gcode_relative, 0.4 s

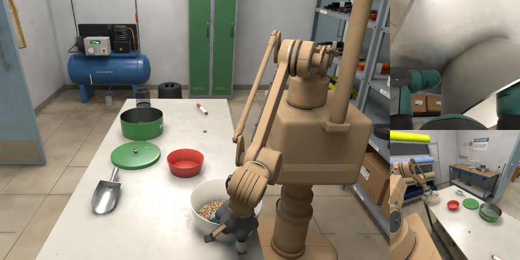R 378 566 41, 6 -34 -94, 18 -92 34, 44, tips 0 -32 110, 28 16 110, -28 16 110. Camera 474 1197 663, 1 -89 -45, -100 -1 0

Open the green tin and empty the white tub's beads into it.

G91 G1 X0.0 Y0.0 Z0.0 A0.0 B0.0 C0.0 S30.7
M100 (thumb) 0.0 5.5 0.2
M100 (index) -5.1 -3.4 0.4
M100 (middle) 5.2 -2.9 0.4
